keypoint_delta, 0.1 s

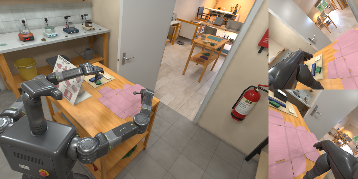R 168 881 1042, -1 98 21, -4 -21 98, 96, tips 15 -12 123, 21 106 124, 4 106 125, -13 107 122, -28 104 102. L -213 725 1082, -1 94 34, -38 31 -87, 96, tips 15 12 123, 21 -106 124, 4 -106 125, -13 -107 122, -28 -104 102. Base. Camera 1807, 7 60 79, 99 -11 0

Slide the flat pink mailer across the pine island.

R500508500 L508553518497500506499497504 B500500500
